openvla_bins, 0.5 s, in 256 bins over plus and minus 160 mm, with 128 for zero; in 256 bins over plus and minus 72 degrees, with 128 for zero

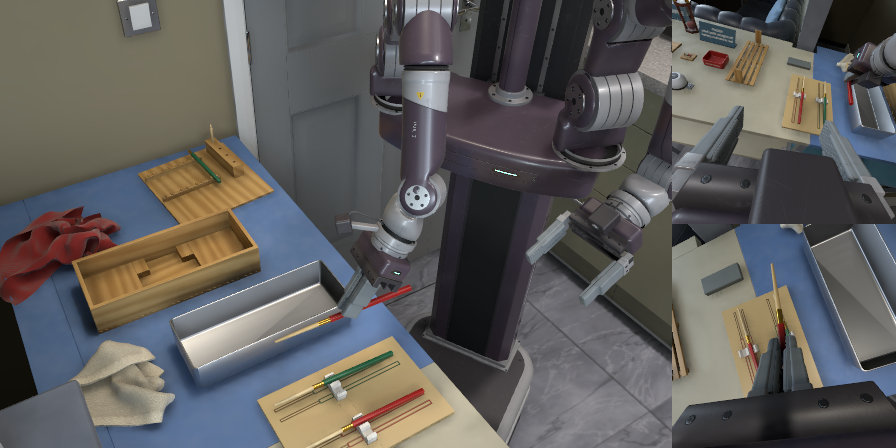R 22 134 1062, -48 80 35, -35 -54 76, 8. L 335 75 983, -74 67 -7, -56 -55 62, 94. Base. Camera 971, 0 -76 -65

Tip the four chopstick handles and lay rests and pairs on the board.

161 219 99 127 106 134 0 128 128 128 128 128 128 255 128 128 128
